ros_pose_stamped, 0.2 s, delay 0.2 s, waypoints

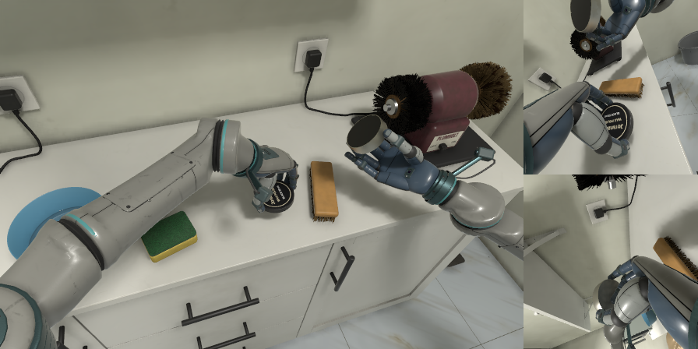R 540 -9 212, 16 73 66, 78 32 -54, 35, tips 13 13 124, 22 86 123, 5 40 110, -16 84 121, -29 102 98. L 531 156 69, -1 -7 -100, -58 81 -5, 69, tips 16 -4 123, 21 -88 123, 4 -88 123, -13 -83 119, -28 -83 106. Camera 114 260 610, 65 -11 -75, -12 -99 5
right_pose: {position: {x: 0.5396, y: -0.0088, z: 0.2122}, orientation: {x: -0.396, y: -0.109, z: -0.428, w: 0.805}}
right_gripper: {position: 0.0354}
right_thumb: {thumb_x: 0.0129, thumb_y: 0.0127, thumb_z: 0.1238}
right_index: {index_x: 0.0220, index_y: 0.0863, index_z: 0.1229}
right_middle: {middle_x: 0.0052, middle_y: 0.0398, middle_z: 0.1096}
right_ring: {ring_x: -0.0155, ring_y: 0.0844, ring_z: 0.1209}
right_little: {little_x: -0.0289, little_y: 0.1016, little_z: 0.0984}
left_pose: {position: {x: 0.5308, y: 0.1557, z: 0.0686}, orientation: {x: 0.306, y: -0.951, z: 0.033, w: 0.014}}
left_gripper: {position: 0.0693}
left_thumb: {thumb_x: 0.0163, thumb_y: -0.0038, thumb_z: 0.1227}
left_index: {index_x: 0.0210, index_y: -0.0878, index_z: 0.1227}
left_middle: {middle_x: 0.0040, middle_y: -0.0884, middle_z: 0.1232}
left_ring: {ring_x: -0.0127, ring_y: -0.0828, ring_z: 0.1194}
left_little: {little_x: -0.0275, little_y: -0.0831, little_z: 0.1061}

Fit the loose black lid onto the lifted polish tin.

right_pose: {position: {x: 0.5400, y: -0.0085, z: 0.2120}, orientation: {x: -0.396, y: -0.109, z: -0.428, w: 0.805}}
right_gripper: {position: 0.0198}
right_thumb: {thumb_x: 0.0107, thumb_y: 0.0424, thumb_z: 0.1172}
right_index: {index_x: 0.0213, index_y: 0.0780, index_z: 0.1239}
right_middle: {middle_x: 0.0049, middle_y: 0.0403, middle_z: 0.1097}
right_ring: {ring_x: -0.0123, ring_y: 0.0666, ring_z: 0.1190}
right_little: {little_x: -0.0284, little_y: 0.1015, little_z: 0.0984}
left_pose: {position: {x: 0.5365, y: 0.1581, z: 0.1145}, orientation: {x: 0.302, y: -0.948, z: 0.085, w: 0.045}}
left_gripper: {position: 0.0547}
left_thumb: {thumb_x: 0.0163, thumb_y: -0.0297, thumb_z: 0.1194}
left_index: {index_x: 0.0203, index_y: -0.0728, index_z: 0.1230}
left_middle: {middle_x: 0.0042, middle_y: -0.0782, middle_z: 0.1222}
left_ring: {ring_x: -0.0124, ring_y: -0.0798, ring_z: 0.1193}
left_little: {little_x: -0.0276, little_y: -0.0831, little_z: 0.1065}
